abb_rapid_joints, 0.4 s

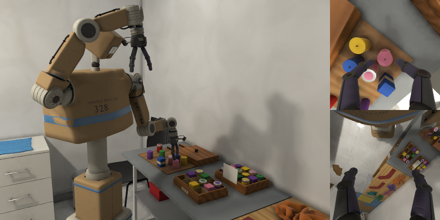R joints 161 -19 -126 52 58 104 -157, 239 57 709, 14 0 -99, 0 100 0, 126, tips 0 -74 146, 0 74 147. L joints 10 7 94 86 -64 -93 72, 151 587 91, 14 3 -99, 21 -98 0, 52, tips 0 35 146, 0 -34 146. Torso joints 681. Base. Camera 947 -971 781, -48 85 -21, 87 50 1
T_ROB_R: MoveAbsJ [160.8,-19.0,-125.8,51.8,58.5,103.5,-156.6], vmax, fine, tool0;
T_ROB_R: g_MoveTo 126.1;
T_ROB_R: Set_thumb [0.0,-74.4,146.1];
T_ROB_R: Set_index [0.0,73.6,146.7];
T_ROB_L: MoveAbsJ [10.1,7.2,94.0,85.8,-64.1,-92.8,71.8], vmax, fine, tool0;
T_ROB_L: g_MoveTo 52.0;
T_ROB_L: Set_thumb [0.0,34.7,145.8];
T_ROB_L: Set_index [0.0,-33.9,146.4];
Set_torso [680.6];
Set_base [0.0,0.0,0.0];

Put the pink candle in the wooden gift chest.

T_ROB_R: MoveAbsJ [160.8,-19.1,-125.7,51.7,58.4,103.6,-156.6], vmax, fine, tool0;
T_ROB_L: MoveAbsJ [9.5,7.1,93.5,85.6,-63.8,-92.0,72.1], vmax, fine, tool0;
T_ROB_L: g_MoveTo 52.5;
T_ROB_L: Set_thumb [0.0,34.9,145.9];
T_ROB_L: Set_index [0.0,-34.2,146.5];
Set_base [0.2,0.0,0.0];
